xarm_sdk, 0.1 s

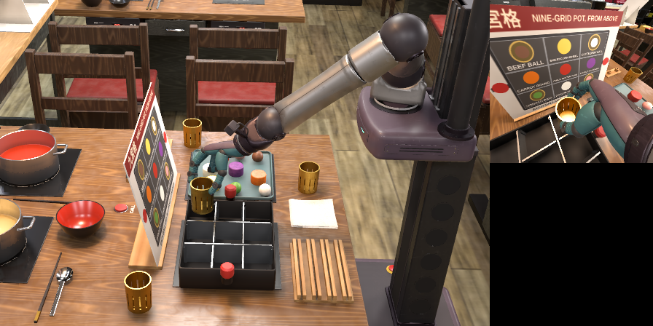R 560 247 144, 35 35 -87, 71 -71 0, 52, tips 15 14 124, 24 80 126, 7 80 125, -10 43 56, -22 42 51. Base. Camera 473 1589 1060, -1 -84 -54, -100 -1 3
arm.set_servo_cartesian([560.5, 246.8, 144.2, -179.8, -30.0, 44.8])
arm.set_gripper_position(456)
arm.move_thumb(15.2, 13.6, 124.2)
arm.move_index(24.0, 80.2, 125.6)
arm.move_middle(6.6, 80.0, 125.1)
arm.move_ring(-10.0, 43.3, 55.7)
arm.move_little(-22.0, 42.0, 51.0)
base.move(0.0, 0.0, 0.0)

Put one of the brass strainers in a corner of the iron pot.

arm.set_servo_cartesian([560.7, 247.0, 136.3, -179.8, -30.0, 44.9])
arm.set_gripper_position(325)
arm.move_thumb(16.0, 22.5, 123.4)
arm.move_index(23.7, 75.8, 125.4)
arm.move_middle(6.4, 76.2, 124.2)
arm.move_ring(-10.1, 43.6, 55.5)
arm.move_little(-21.6, 41.9, 51.0)
